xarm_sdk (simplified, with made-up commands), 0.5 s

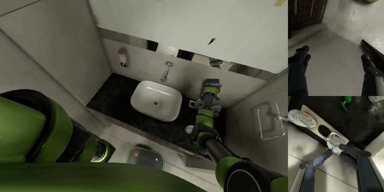R 658 -369 189, 0 0 -100, -56 83 0, 14, tips 0 -16 144, 12 15 146, -12 14 146. L 134 593 122, 7 19 -98, -98 -19 -10, 126, tips 0 75 145, 12 -74 147, -12 -74 146. Base. Camera 101 17 955, 51 13 -85, 24 -97 0
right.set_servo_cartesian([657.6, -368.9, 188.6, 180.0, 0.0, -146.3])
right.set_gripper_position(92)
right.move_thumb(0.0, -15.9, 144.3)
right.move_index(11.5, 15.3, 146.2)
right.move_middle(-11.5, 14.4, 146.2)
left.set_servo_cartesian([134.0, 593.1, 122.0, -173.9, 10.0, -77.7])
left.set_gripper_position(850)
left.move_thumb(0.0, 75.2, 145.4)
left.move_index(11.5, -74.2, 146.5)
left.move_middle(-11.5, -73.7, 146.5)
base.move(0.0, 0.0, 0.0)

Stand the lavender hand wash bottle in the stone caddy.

right.set_servo_cartesian([673.6, -347.9, 185.1, 180.0, 0.2, -146.3])
right.set_gripper_position(0)
right.move_thumb(0.0, -7.2, 141.2)
right.move_index(11.5, 7.6, 143.2)
right.move_middle(-11.5, 7.8, 144.0)
left.set_servo_cartesian([133.8, 593.1, 122.0, -174.0, 9.9, -77.7])
left.move_index(11.5, -74.5, 146.9)
left.move_middle(-11.5, -74.6, 146.5)
base.move(0.0, 0.1, 0.0)
